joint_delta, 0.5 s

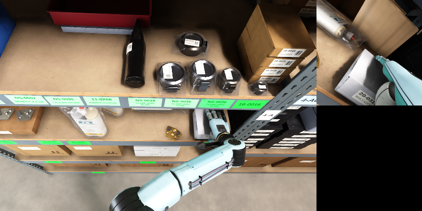R joints 22 23 -81 103 74 60 -85, 434 -616 927, 12 -13 -98, 70 -69 18, 96, tips 16 3 118, 26 142 99, 4 152 104, -18 142 101, -39 123 85. Torso joints 331. Camera 400 -189 1766, 30 -37 -88, -71 -70 5

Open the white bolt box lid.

R502506500498491505508500t500504500i499497503m500489510r510483513l501500500
